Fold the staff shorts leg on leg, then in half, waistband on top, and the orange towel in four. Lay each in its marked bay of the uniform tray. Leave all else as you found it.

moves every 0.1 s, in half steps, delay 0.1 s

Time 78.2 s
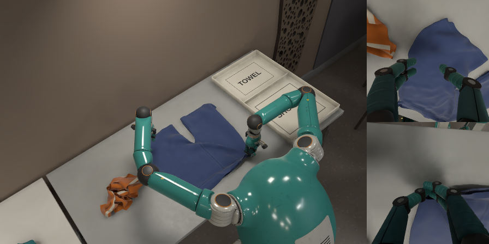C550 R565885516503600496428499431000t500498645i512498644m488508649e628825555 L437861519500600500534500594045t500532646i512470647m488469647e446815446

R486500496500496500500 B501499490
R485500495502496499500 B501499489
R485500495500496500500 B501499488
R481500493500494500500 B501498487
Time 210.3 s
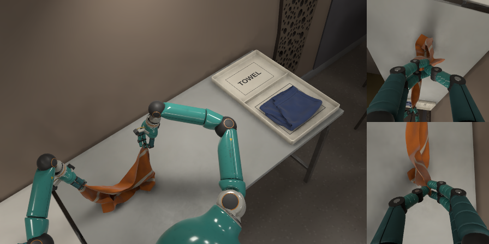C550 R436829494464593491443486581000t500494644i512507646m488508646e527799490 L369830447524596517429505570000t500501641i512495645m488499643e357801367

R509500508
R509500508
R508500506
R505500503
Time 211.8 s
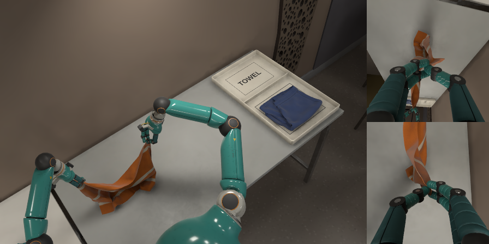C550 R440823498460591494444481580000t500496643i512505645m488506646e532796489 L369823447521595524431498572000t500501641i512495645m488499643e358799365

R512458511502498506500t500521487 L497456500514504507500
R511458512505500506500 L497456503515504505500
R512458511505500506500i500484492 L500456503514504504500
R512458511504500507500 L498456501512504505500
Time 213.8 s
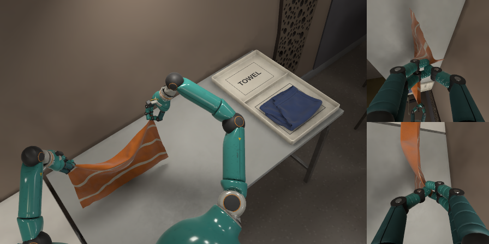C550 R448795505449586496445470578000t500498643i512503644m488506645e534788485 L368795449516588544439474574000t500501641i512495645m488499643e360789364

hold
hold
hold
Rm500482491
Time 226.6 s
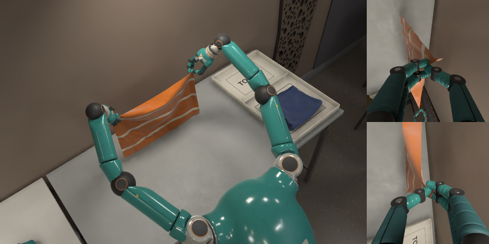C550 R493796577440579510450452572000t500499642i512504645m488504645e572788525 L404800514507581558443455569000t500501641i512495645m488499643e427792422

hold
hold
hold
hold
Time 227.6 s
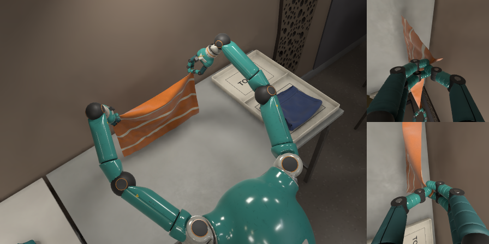C550 R493796577440579510450452572000t500499642i512504645m488505645e572788525 L404800514507581558443455569000t500501641i512495645m488499643e427792422

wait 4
R501500502 L499500498
hold
R503500503 L496500498
R504500502 L496500498
R504500502 L496498498
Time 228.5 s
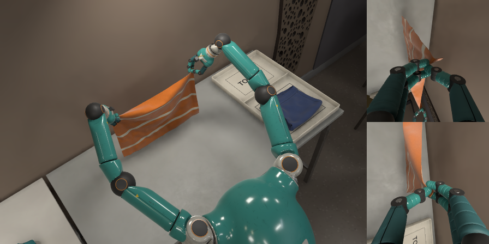C550 R494796578440579510450452572000t500499642i512504645m488505645e572788525 L403800514507581558443455569000t500501641i512495645m488499643e427792421

R503500503 L497498497
R504500505 L497500497
L497502497
R504498502 L496500498
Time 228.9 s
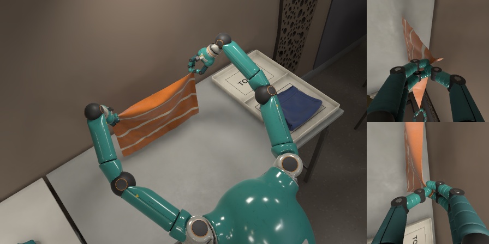C550 R495796578440579510450452572000t500499642i512504645m488505645e572788525 L403800513507581558443455569000t500501641i512495645m488499643e426792421

R504500502 L496500498
R504500502 L497500497
R503500503 L497500497
R503498503 L497500497
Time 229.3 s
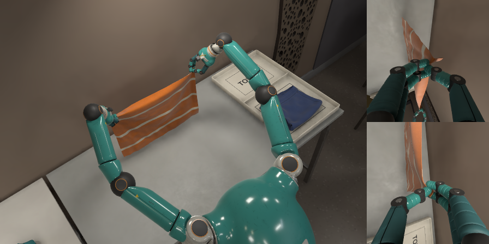C550 R495796578440579510450452572000t500499642i512504645m488505645e573788525 L402800513507581558443455569000t500501641i512495645m488499643e426792421

R503500503 L496500498
R505500503 L495500497
R505500503
R504500502 L497498497
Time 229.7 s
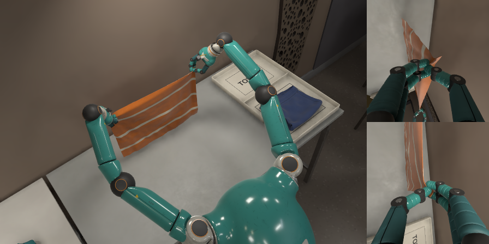C550 R496796579440579510450452572000t500499642i512504645m488505645e573788525 L401800512507581558443455569000t500501641i512495645m488499643e426792421

R500500500 L500500500
hold
hold
hold
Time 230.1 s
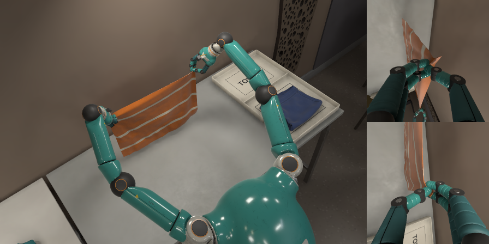C550 R496796579440579510450452572000t500499642i512504645m488505645e573788525 L401800512507581558443455569000t500501641i512495645m488499643e426792421

hold
hold
hold
hold
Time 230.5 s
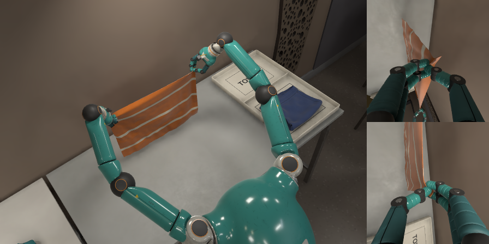C550 R496796579440579510450452572000t500499642i512504645m488505645e573788525 L401800512507581558443455569000t500501641i512495645m488499643e426792421

hold
hold
hold
R500500500
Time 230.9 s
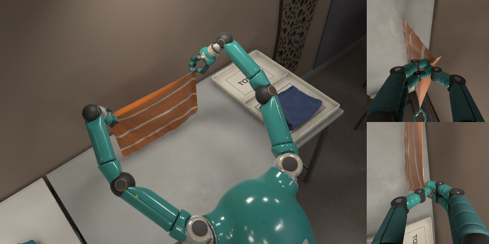C550 R496796579440579510450452572000t500499642i512504645m488505645e573788525 L401800512507581558443455569000t500501641i512495645m488499643e426792421

hold
hold
hold
hold
hold
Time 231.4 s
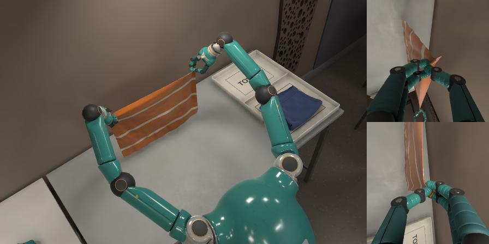C550 R496796579440579510450452572000t500499642i512504645m488504645e573788525 L401800512507581558443455569000t500501641i512495645m488499643e426792421

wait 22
R497512503 L500512503
R495526504500498500500 L497524505
R495538504 L498538504
R500544500 L501544502501500502500
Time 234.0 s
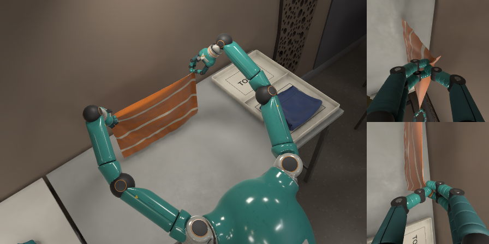C550 R495799580440579510449452571000t500499642i512504645m488505645e574791526 L401804513507581558443455569000t500501641i512495645m488499643e424795420

R506546489 L506544492
R514542480 L513540481
R519536473 L517536474
R520534472 L519536473
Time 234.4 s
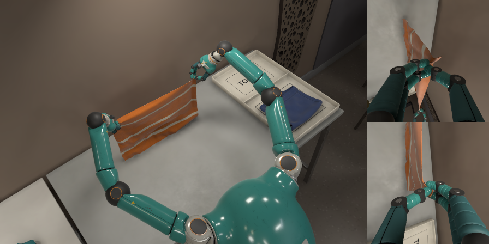C550 R497809577440579510449452571000t500499642i512504645m488505645e585798530 L403813510506581559443454568000t500501641i512495645m488499643e419801411

R520536472496500498500 L519536473497500497500
R520538472495500497500 L517536474496500495500
R522536473495500497500 L517536474496500495500
R522536473495498497500e538510498 L519534473495500497500
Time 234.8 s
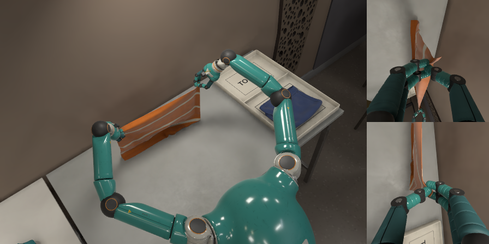C550 R502818570441580509449454573000t500499642i512504645m488505645e595802530 L407822504507582557442457569000t500501641i512495645m488499643e415805403

R520534472495498497500e537508497 L519532473495502497500
R522534470495500497500e533506498 L519532473495502494500
R522534470495500497500 L519534473495500494500
R522534470493500495500 L520532472495500497500
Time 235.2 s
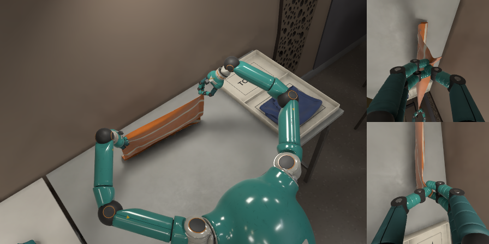C550 R506824564443582506448458574000t500499642i512504645m488505645e603804530 L411828499509583554441461571000t500501641i512495645m488499643e414807397

R522532470495500497500 L520532472495500497500
R522532470495500497500 L520530472495500497500
R522532470495500497500 L520530472495500497500
R522532470495498497500 L520530472496500495500
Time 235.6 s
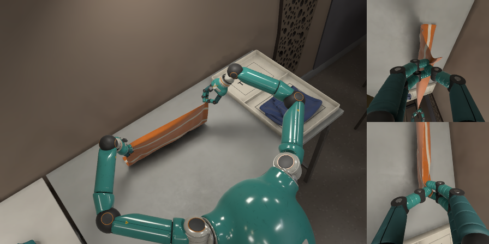C550 R511831558445583503447462576000t500499642i512504645m488504645e609806528 L415835493511585551440465572000t500501641i512495645m488499643e413808391

R522532470493498495500 L520530472496500495500
R522532470493500495500 L519532470493502495500
R522532470495500497500 L520532472493502495500
R522532470495500497500 L522532470495500497500
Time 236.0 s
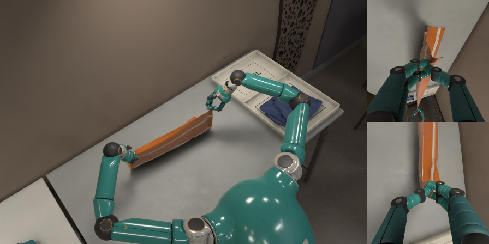C550 R516839551447585499445467577000t500499642i512504645m488504645e615807527 L420842486514587548439469573000t500501641i512495645m488499643e412810385

R522532470495500497500 L522530470495500497500
R522534470496500495500 L519532470495500497500
R522534470496500495500 L520532472496500495500
R522532470495500497500 L520532472496500495500
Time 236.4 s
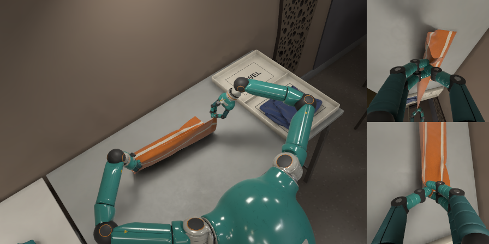C550 R520846544449586496445471578000t500499642i512504645m488504645e621808525 L424849480516588545438473574000t500501641i512495645m488499643e412811380

R523532469495500497500 L520530472495500497500
R522532467495500497500 L520528469495500497500
R523530469495500497500 L520528469495500497500
R523528469495500497500 L522528470496500495500
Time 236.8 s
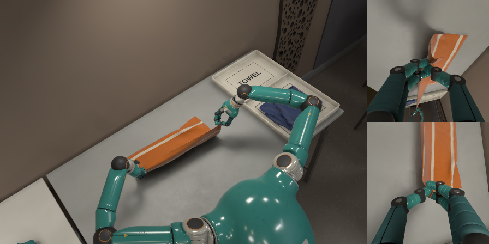C550 R525853537451587493444475579000t500499642i512504645m488504645e626808522 L429856474518589542438477575000t500501641i512495645m488499643e412811374

R525530468495500497500 L523528469496500495500
R523528466495498497500 L522526467495502497500
R523526466496498495500 L523522466495502497500
R525524465496500495500 L523520466495500497500
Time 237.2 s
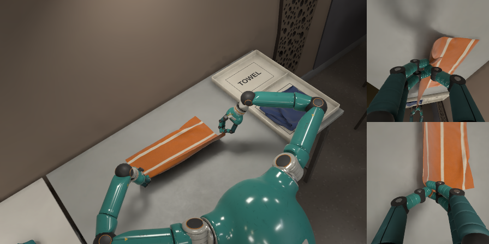C550 R531860529454588490443479580000t500499642i512504645m488504645e631807519 L434862466520590538438482576000t500501641i512495645m488499643e413810369

R526522463495500497500 L525520465496500495500
R526520463495500497500 L525518465496500495500
R526520463495500497500 L524516463496500498500
R526518463 L525516462496500498500
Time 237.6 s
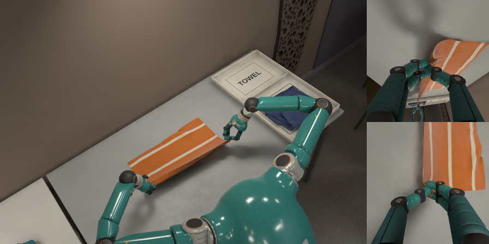C550 R536864522456589487443483580000t500499642i512504645m488504645e635805515 L439866459522591536437485576000t500501641i512495645m488499643e415808364

R526518463496500498500 L526516463495500497500
R526516463495500497500 L526514463496500495500
R528516462496500495500 L526512463496500495500
R528514462496500495500 L526512463495500497500
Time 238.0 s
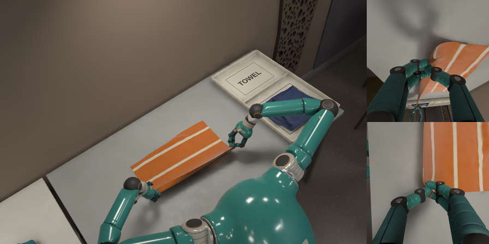C550 R542868514457589485443487581000t500499642i512504645m488504645e640803511 L445870451524591533436489576000t500501641i512495645m488499643e417806358

R525512468 L523510466
R520508472496500498500 L520508472497500497500
R516506478 L514504480
R511504485 L510502484
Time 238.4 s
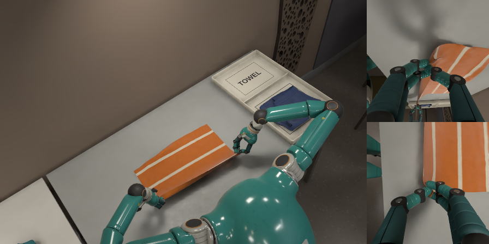C550 R547870507459589483443489581000t500499642i512504645m488504645e643800507 L450872444526592531436492577000t500501641i512495645m488499643e419803354

R506502492499500498500 L505502493497502500500
L502502499
L500500500500500500500
hold
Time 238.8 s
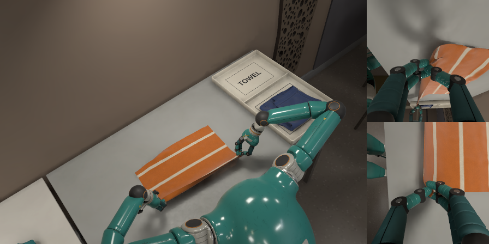C550 R548871506459590482442490581000t500499642i512504645m488504645e643800507 L451872443526592530437493577000t500501641i512495645m488499643e419803354

R500500500
hold
B499500500
B490500500
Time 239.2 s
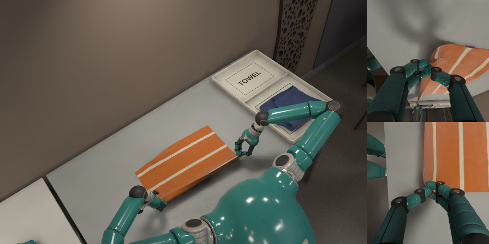C550 R548871506459590482442490581000t500499642i512504645m488504645e643800507 L451872442526592530437493577000t500501641i512495645m488499643e419803354

B476500500
B463500500
L505496493 B458500500
B464500500
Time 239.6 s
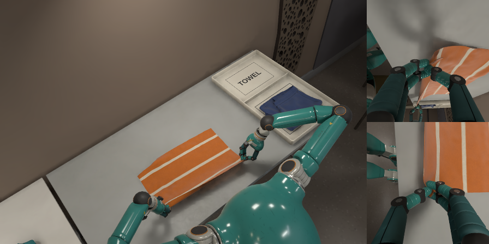C550 R558870492459590482442490581000t500499642i512504645m488504645e651800496 L460872429526592530437493577000t500501641i512495645m488499643e427803343

B480500500
hold
hold
hold
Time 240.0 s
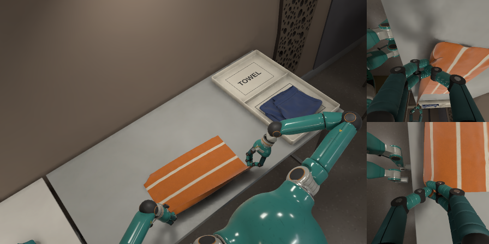C550 R559871490459590482442490581000t500499642i512504645m488504645e654800491 L461872427526592530436493577000t500501641i512495645m488499643e430803338

hold
hold
hold
hold
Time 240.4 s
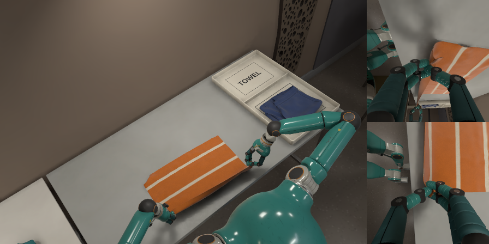C550 R559871490459590482442490581000t500499642i512504645m488504645e654800491 L462872427526592530437493577000t500501641i512495645m488499643e430803338

hold
hold
hold
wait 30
B494500500
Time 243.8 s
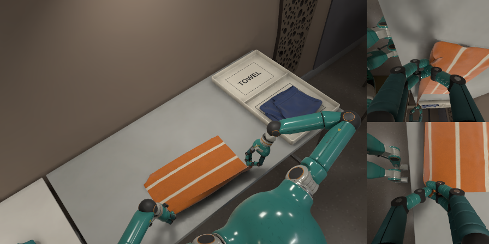C550 R559871490459590482442490581000t500499642i512504645m488504645e654800491 L462872427526592530437493577000t500501641i512495645m488499643e430803338

B482500500
B471500500
B471500500
B482500500
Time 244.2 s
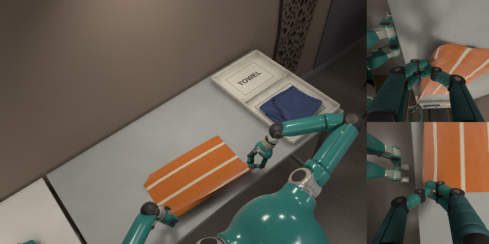C550 R564871483459590482442490581000t500499642i512504645m488504645e660800483 L466872420526592530437493577000t500501641i512495645m488499643e436803330

hold
hold
hold
hold
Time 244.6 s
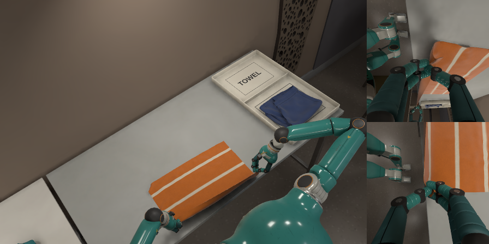C550 R565871482459590482442490581000t500499642i512504645m488504645e660800482 L468872419526592530436493577000t500501641i512495645m488499643e437803329

hold
hold
hold
hold
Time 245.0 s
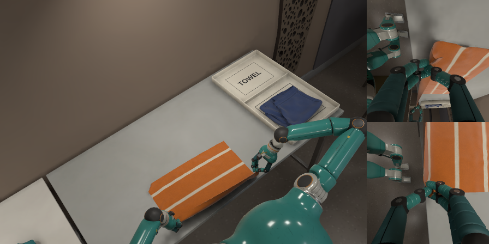C550 R565871481459590482442490581000t500499642i512504645m488504645e661800482 L468872418526592530437493577000t500501641i512495645m488499643e437803329

hold
hold
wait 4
R503500497499500498500 L503500495497500497500
R506502492495500497500 L509500489495500497500
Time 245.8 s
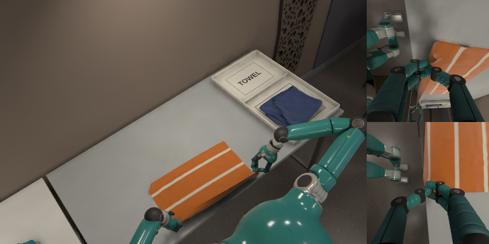C550 R565871481459590482442490581000t500499642i512504645m488504645e661800482 L468872418526592530437493577000t500501641i512495645m488499643e437803329

R511502488493500495500 L512502484493500495500
R512502487492500494500 L515502481491500492500
R512502487491500492500 L517502480488500492500
R512504487491500492500 L517502480489500494500
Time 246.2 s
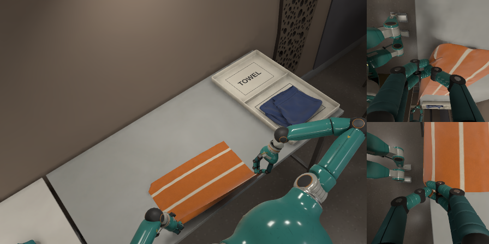C550 R568871478463590477442497582000t500499642i512504645m488504645e661800482 L471872414531592524436501577000t500501641i512495645m488499643e437803329

R512504487491500492500 L515502481491500492500
R512504487492500494500 L515502481491500492500
R511502488492500494500 L514502482491500492500
R509502489493500495500 L514502485492500494500
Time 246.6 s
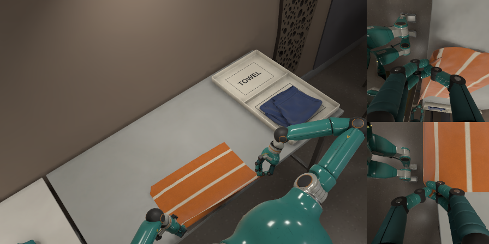C550 R570872475468590471442505581000t500499642i512504645m488504645e661800482 L475873410535592517437510577000t500501641i512495645m488499643e437803329

R508502493495500497500 L509502489493500495500
R506502495495500497500 L506500492
hold
L502500499
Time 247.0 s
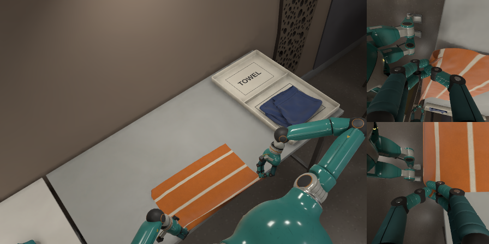C550 R572872474470590467442510581000t500499642i512504645m488504645e660800483 L477873408538591514437515576000t500501641i512495645m488499643e437803329

hold
hold
R503500497499500498500 L505502496496500498500
R508500493496500498500 L509502492493500495500
R512502492493500495500 L514502488492500494500
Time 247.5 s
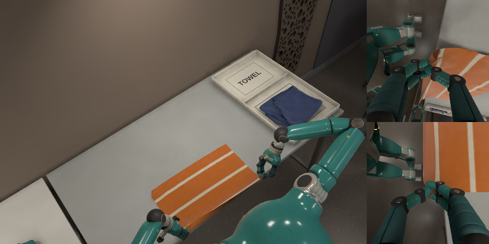C550 R572872473470590467442511581000t500499642i512504645m488504645e661800482 L478873407539591512437517576000t500501641i512495645m488499643e437804329

R515502490492500494500 L517502483491500492500t500484490
R515502490492500494500 L518502481488502492500
R515502490492500494500 L520502483488502492500
R513504491492500494500 L517502485491500492500m500513493
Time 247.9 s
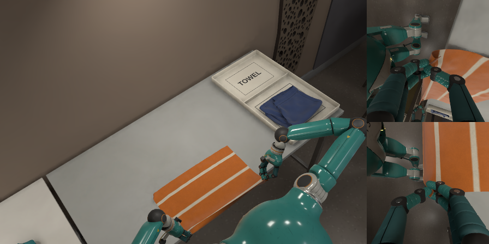C550 R575873471474589462443518580000t500500642i512504645m488504645e661800482 L481874403544590505439526575000t500500641i512495645m488499643e436805331

R512504492493500495500 L512502487492500494500
R508502493495500497500 L511502491495500497500
R506500495497500497500 L508502493496500498500
R503500497499500498500
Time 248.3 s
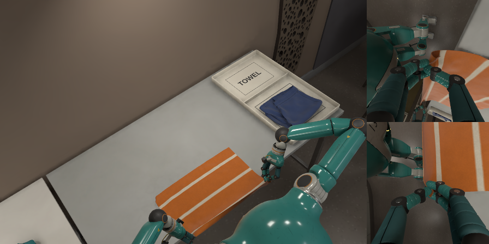C550 R578873469477587458444524579000t500500642i512504645m488504645e661800482 L484874401547588500440532573000t500500641i512495645m488499643e435805331

L502500499499500498500
hold
hold
hold
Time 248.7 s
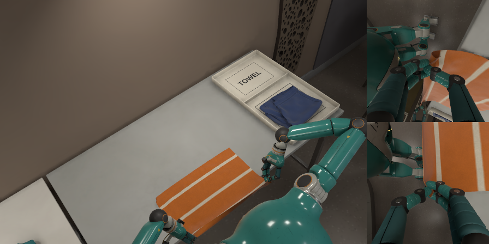C550 R578873469477587457444524579000t500500642i512504645m488504645e661800482 L485874401548588500440533573000t500500641i512495645m488499643e435806331

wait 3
R495490507 L494490508503498503500
R489480515504500502500 L489480515504498505500
R482470522505500503500 L482472522505498506500
R477466528507500502500 L478470527507496508500
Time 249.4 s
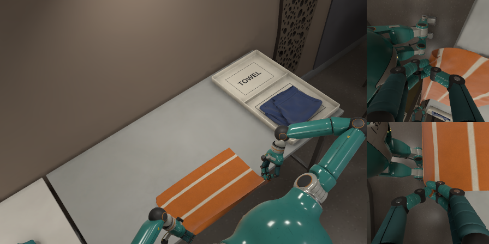C550 R576869472476588459444521580000t500500642i512504645m488504645e661800482 L482870403545589502438529573000t500500641i512495645m488499643e435805331

R475468532507500502500 L477470531508496509500
R474472534508500503500 L475472532508496509500
R472476535505500503500 L475478535508496509500
R471480536504500502500 L474482537507494508500
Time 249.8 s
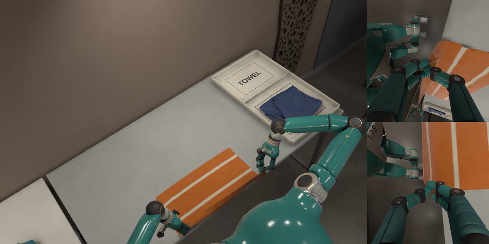C550 R569862480474590464443516581000t500499642i512504645m488504645e657802486 L476864412538592510434520572000t500500641i512495645m488499643e435805333

R469482541506500500500 L474486537502494506500
R469484541506500500500 L474488537500494506500
R469488541 L472490538500494506500
R469490541503500500500 L472492538500494506500
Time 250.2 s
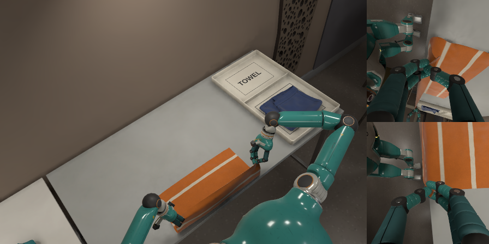C550 R563860488474591466443514581000t500499642i512504645m488504645e651806492 L471862419535593511430517569000t500500641i512495645m488499643e432808340

R468494542504500499500 L473496539500492506500e492506536
R468498542e462512526 L475498538500492506500
R469504543503500497500 L474502537500492506500
R470508542502498496500 L474508537497490505500
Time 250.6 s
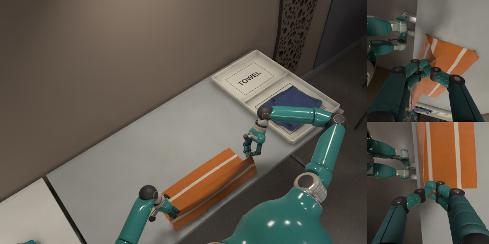C550 R556859497475591468443513581000t500499642i512504645m488504645e643810498 L465861427530595513426515565000t500500641i512495645m488499643e430809347

R472516541499498496500 L474516537495490504500
R472520541499500496500 L476520537497490503500
R472522538499500496500 L478522535498490504500
R474524537499500496500 L477522534497490505500
